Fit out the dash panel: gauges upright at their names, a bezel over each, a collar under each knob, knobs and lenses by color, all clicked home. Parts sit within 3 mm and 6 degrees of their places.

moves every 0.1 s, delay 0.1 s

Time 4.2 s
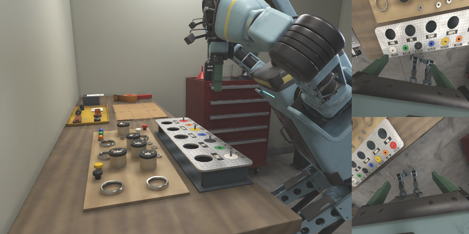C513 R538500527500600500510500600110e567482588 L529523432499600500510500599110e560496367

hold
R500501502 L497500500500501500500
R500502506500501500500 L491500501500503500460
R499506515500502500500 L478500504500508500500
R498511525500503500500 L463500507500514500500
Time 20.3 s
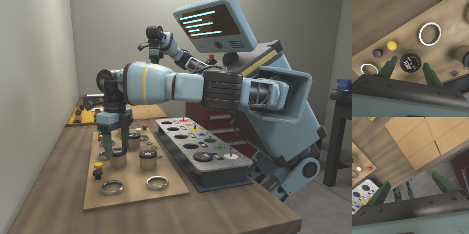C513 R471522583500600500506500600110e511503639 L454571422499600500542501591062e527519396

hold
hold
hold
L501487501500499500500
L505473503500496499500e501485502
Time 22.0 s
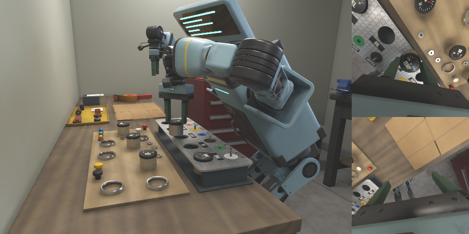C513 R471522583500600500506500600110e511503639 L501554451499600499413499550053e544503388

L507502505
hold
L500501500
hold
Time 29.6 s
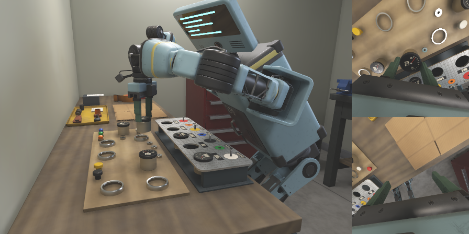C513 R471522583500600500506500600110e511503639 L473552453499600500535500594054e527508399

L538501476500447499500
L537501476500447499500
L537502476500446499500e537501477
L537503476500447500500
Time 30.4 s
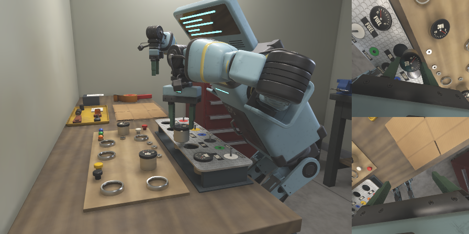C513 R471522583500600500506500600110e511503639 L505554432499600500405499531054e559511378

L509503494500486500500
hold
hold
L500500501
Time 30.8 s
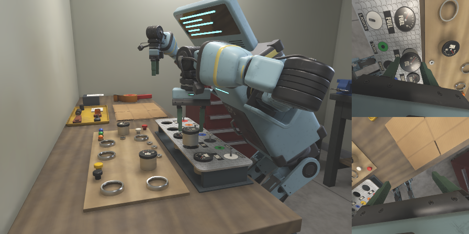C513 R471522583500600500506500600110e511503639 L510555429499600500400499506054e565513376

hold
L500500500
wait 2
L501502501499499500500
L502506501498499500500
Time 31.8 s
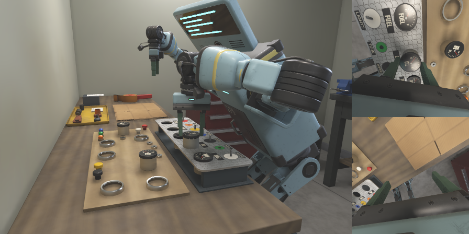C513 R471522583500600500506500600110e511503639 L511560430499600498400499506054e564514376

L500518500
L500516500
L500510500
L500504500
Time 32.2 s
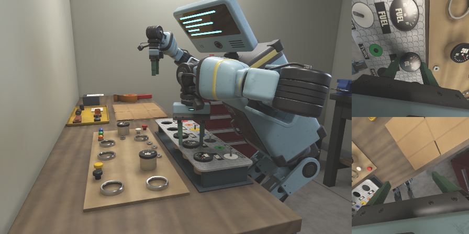C513 R471522583500600500506500600110e511503639 L511567430499600498400499506054e564517375

hold
hold
L500500500
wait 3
L500500500500500500510
hold
hold
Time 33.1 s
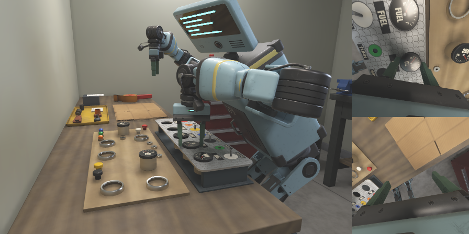C513 R471522583500600500506500600110e511503639 L511567430499600498400499506062e564517375

hold
L500498500
L500493500500501500500
L496489499500508500500
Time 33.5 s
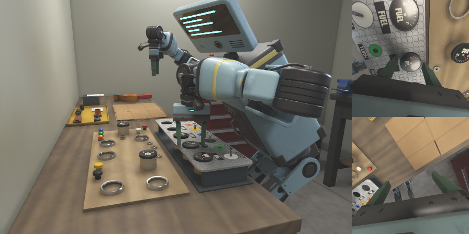C513 R471522583500600500506500600110e511503639 L511567430499600498400499506064e564517375

L490489497500521500500
L483492495500534500506
L479497493500543500500
L476500492500548500500e489496504
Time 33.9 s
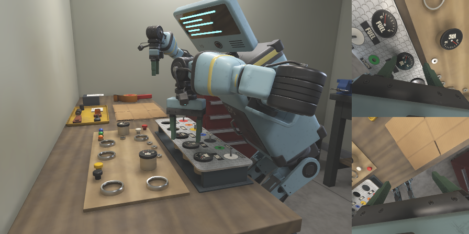C513 R471522583500600500506500600110e511503639 L504563427499600499414500551070e561517376

L476500493500549500500
L476499493500549500500
L476500493500550500500
L476501492500550500500
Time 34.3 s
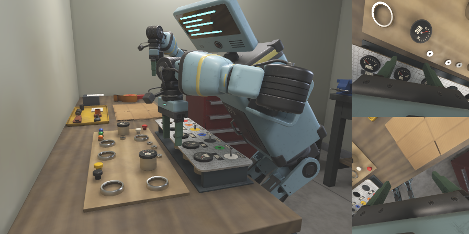C513 R471522583500600500506500600110e511503639 L495563425499600499463500593070e557516378

L476502492500550500500e486498506
L476503493500550500500e486499506
L476504493500550500500e484502507
L476505492500549500500e485502507
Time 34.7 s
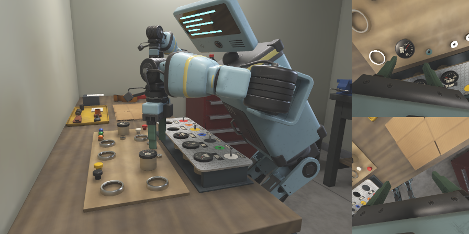C513 R471522583500600500506500600110e511502639 L484564421500600500537500593070e550516380

L481504494500540501500e490500505
L488503496499527501500
L494502498499514501500
L498501499500505500500
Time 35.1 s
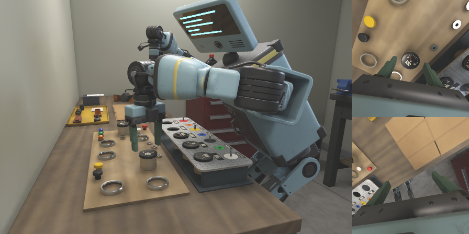C513 R471522583500600500506500600110e511503639 L477566419499600499579501562070e545517383

L500501500
L500501500
hold
hold
L502500499
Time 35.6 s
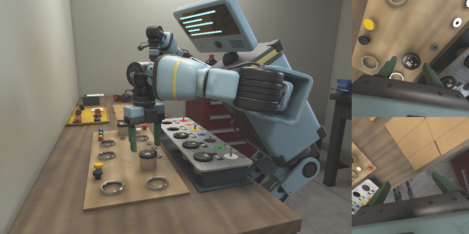C513 R471522583500600500506500600110e511503639 L477566419500600500580501560070e545517383

L504500499
L504500499
L503500499
hold
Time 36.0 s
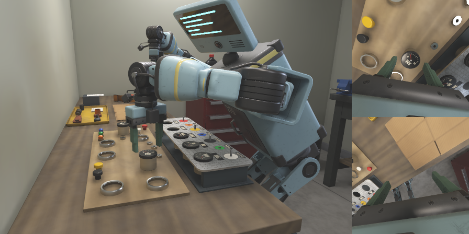C513 R471522583500600500506500600110e511503639 L478566418500600500580501560070e546517382

hold
hold
L501507500
L501514500
L501513499
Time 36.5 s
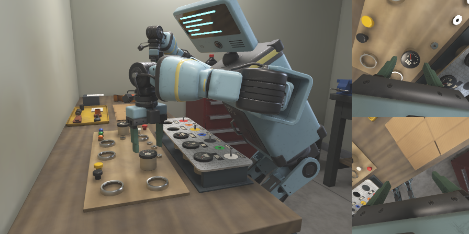C513 R471522583500600500506500600110e511503639 L479567418500600500580501560070e546518382

L500507499
L500503500
hold
hold
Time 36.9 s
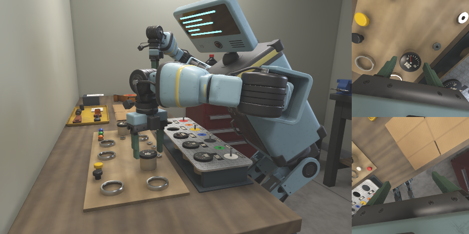C513 R471522583500600500506500600110e511503639 L479571418500600500580501560070e546519382

L500500500500500500472
hold
hold
hold
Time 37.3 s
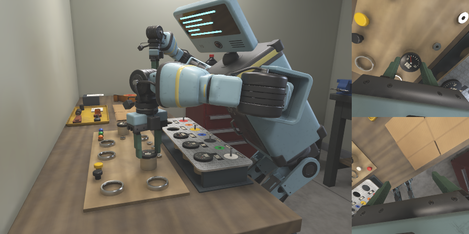C513 R471522583500600500506500600110e511503639 L479571418500600500580501560053e546519382

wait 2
L500487501500499500500
L501473505500497500500
L503461519500488500500
L505457536500477500500e488475512
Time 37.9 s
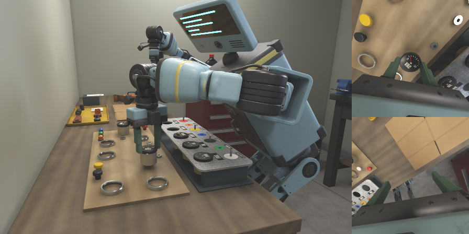C513 R471522583500600500506500600110e511503639 L479565419500600500579500562053e546517382

L507469549500469500500e484473516
L508486556500465499500e480478519
L508496558500463499500e476483522
L507499558500462500500e475484525
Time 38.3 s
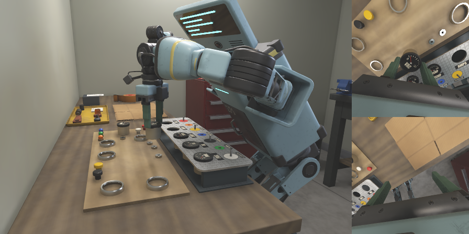C513 R471522583500600500506500600110e511503639 L481552439499600500545500589053e539507389

L508500559500461500500e475484528
L508502560500460500500e474483533
L508502561500460500500e474482538
L508503562500460500500e475483541
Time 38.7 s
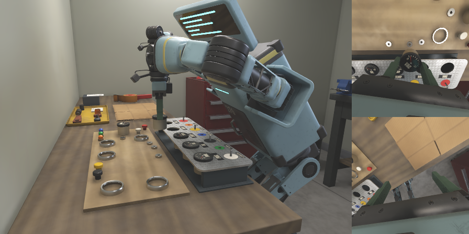C513 R471522583500600500506500600110e511503639 L485552465500600499488501599053e528500402

L508503561500460501500e478483544
L508503559500462501500e481484546
L506504547501469500500e487488538
L504504532501478500500e490497526
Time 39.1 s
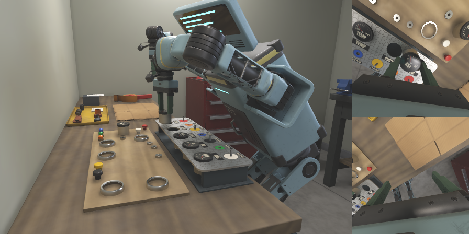C513 R471522583500600500506500600110e511502639 L488554492499600499435500576053e517492422

L502503516501488500500e493504512
L500501505
hold
hold
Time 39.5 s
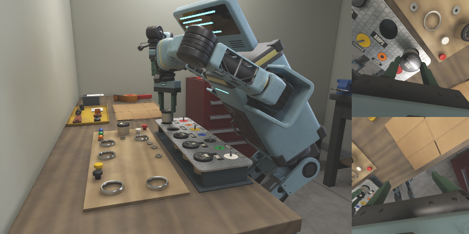C513 R471522583500600500506500600110e511503639 L489555501500600500420500561053e514492429

L500500500
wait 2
L498503500499500501500
L497506501
L498508501
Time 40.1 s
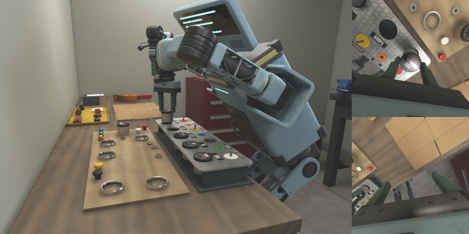C513 R471522583500600500506500600110e511503639 L489556501499600500421499561053e514492429

L500509500
L500513500
L500517500
L500518500
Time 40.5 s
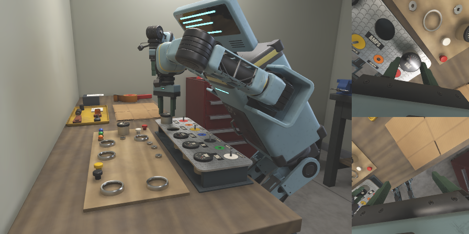C513 R471522583500600500506500600110e511503639 L489561501499600499421499561053e513494430

L500516500
L500510500
L500505500
hold
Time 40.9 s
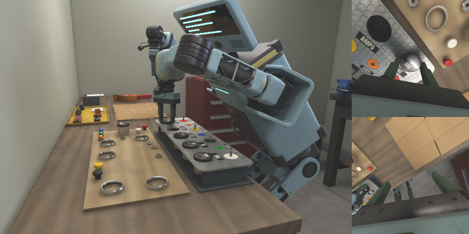C513 R471522583500600500506500600110e511503639 L489567501499600499421500561053e511498430

hold
hold
L500501500500500500511
hold
hold
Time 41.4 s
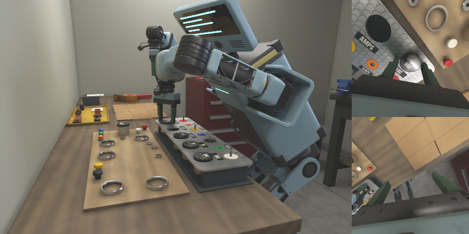C513 R471522583500600500506500600110e511503639 L489568501499600500421499561064e511498430

hold
L500497500
L500491500
L494488500
L484489500e500496505
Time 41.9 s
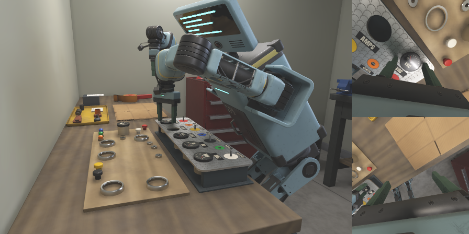C513 R471522583500600500506500600110e511503639 L489566502499600500421499561064e512497430

L469493502500501500506e496501510
L454497503e491509516
L444501503500500500500e488515522
L441503503e487516528
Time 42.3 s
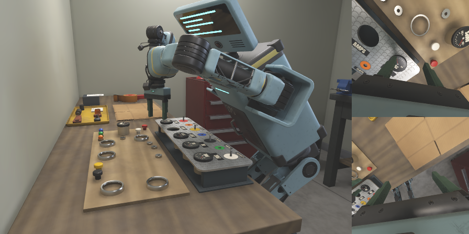C513 R471522583500600500506500600110e511503639 L476563502499600500421499561070e510498434

L443504503501500500500e489516530
L448503503
L454503503
L465503502
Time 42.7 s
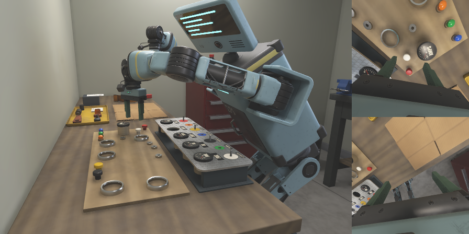C513 R471522583500600500506500600110e511503639 L451564503500600500421500561070e504506448

L477504502
L488502501
hold
L500501500
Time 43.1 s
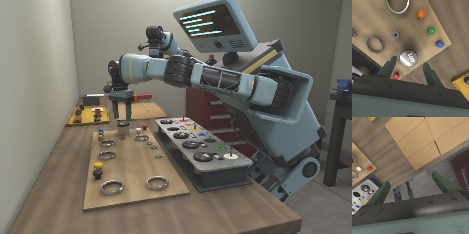C513 R471522583500600500506500600110e511503639 L440565503500600500421500561070e503511458

hold
hold
hold
L501500499
L502501497
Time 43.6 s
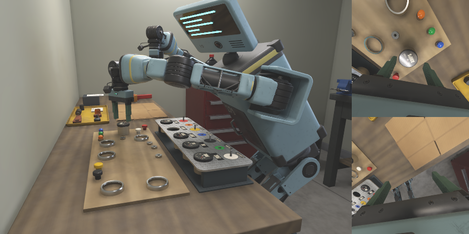C513 R471522583500600500506500600110e511503639 L440566503500600500421500561070e503511458

L502501497
L502501497
hold
hold
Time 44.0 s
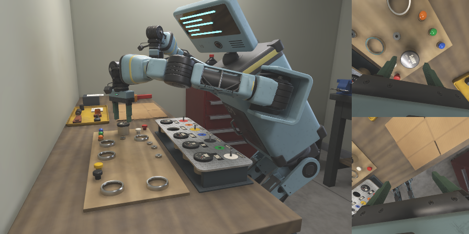C513 R471522583500600500506500600110e511503639 L441566502499600500421500561070e503511456

hold
L500507500
L501513499
L501512498
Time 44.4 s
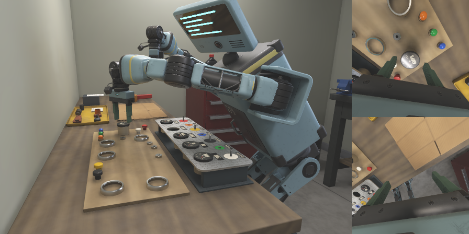C513 R471522583500600500506500600110e511503639 L441567502499600500421499561070e502511455

L501507499
L500504500
hold
hold
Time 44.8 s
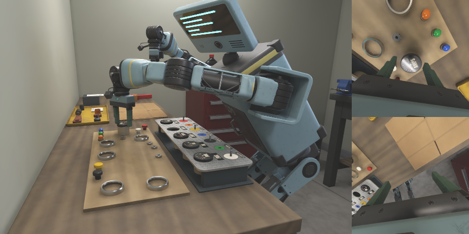C513 R471522583500600500506500600110e511503639 L441571502499600500421500561070e502513454

L500500500500500500472
hold
hold
hold
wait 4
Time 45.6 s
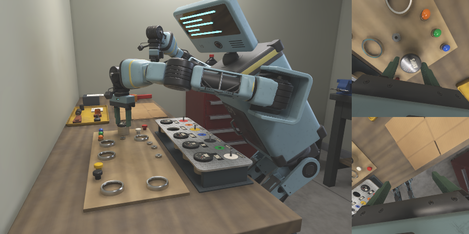C513 R471522583500600500506500600110e511503639 L441571502499600500421500561053e502513454

hold
hold
L501487499e502489501
L503472498500504500500
L511461495500517500500
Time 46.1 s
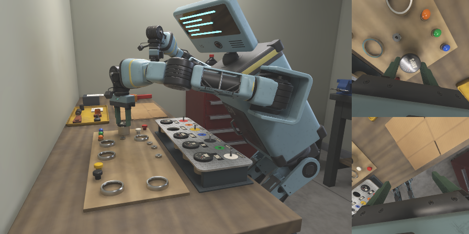C513 R471522583500600500506500600110e511503639 L441569502500600500421500561053e502512454

L521459491500530500500
L528469487500541500500
L533485485500549499500e510488463
L535496484500552499500e510494462
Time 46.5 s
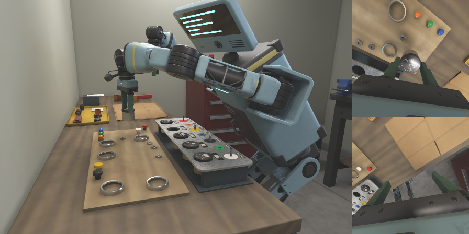C513 R471522583500600500506500600110e511503639 L451553497499600500461499592053e507502441

L535499484500552499500e509499465
L535501484499552499500e510503466
L535501484500552500500e510504468
L535501484500553499500e511505469
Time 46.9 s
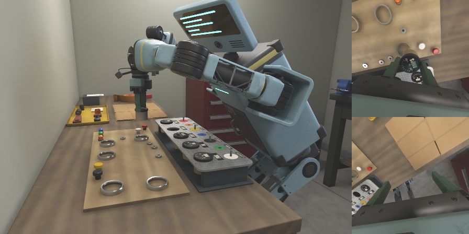C513 R471522583500600500506500600110e511503639 L465552491499600500529500596053e510502429

L535501484500553499500e510507473
L534503484500552499500e511509473
L534504484500551499500e511511474
L534504484500551499500e512510475
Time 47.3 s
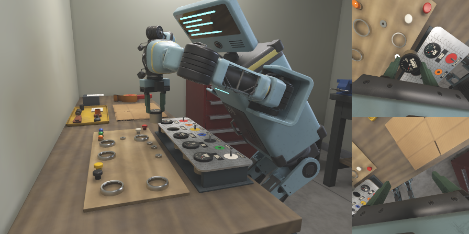C513 R471522583500600500506500600110e511503639 L480553484499600500589500545053e515504416

L533504485500549500500e512509478
L525504489500538500500e509508484
L516503493500525499500e505506491
L508502496500513499500e503503495
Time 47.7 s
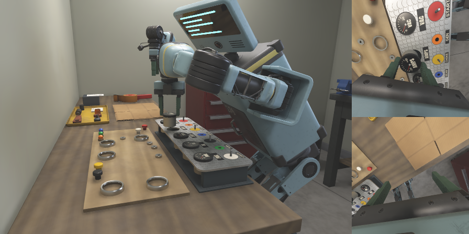C513 R471522583500600500506500600110e511503639 L493555478499600500597501477053e520509407

L502501499
L500501500
hold
hold
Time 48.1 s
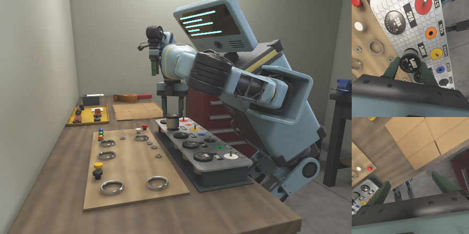C513 R471522583500600500506500600110e511503639 L495556477500600500594500466053e521510405

L500500500
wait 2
L501502501500499500500
L502505501500498501500
L501507501
L500509500
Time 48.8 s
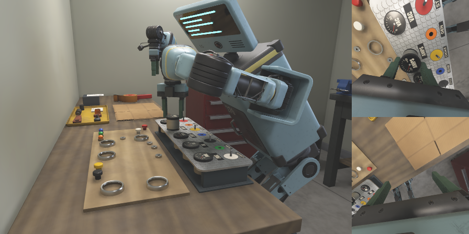C513 R471522583500600500506500600110e511503639 L496557477499600500595501468053e520510405

L500514500
L500517499
L500518500
L500516500
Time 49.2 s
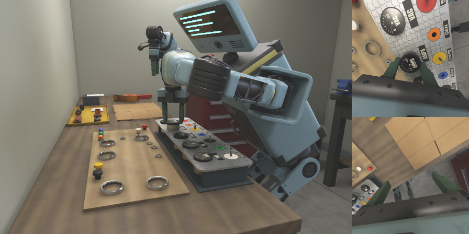C513 R471522583500600500506500600110e511503639 L496563477499600500595501468053e520513405

L500510500
L500504500
L500501500
hold
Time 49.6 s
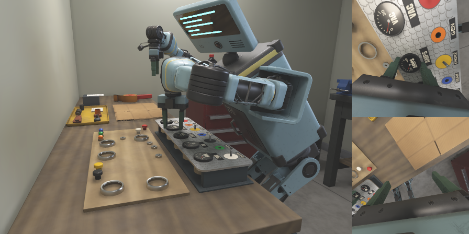C513 R471522583500600500506500600110e511503639 L496568477499600500595501468053e520516404

hold
L500501500500500500511
hold
hold
hold
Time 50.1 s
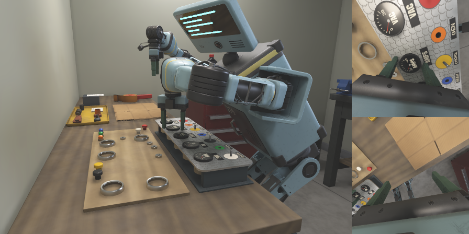C513 R471522583500600500506500600110e511503639 L496568477499600500595501468064e519516404

L500497500
L500493500
L498490501
L495491501
L482494504500499500511e495493509
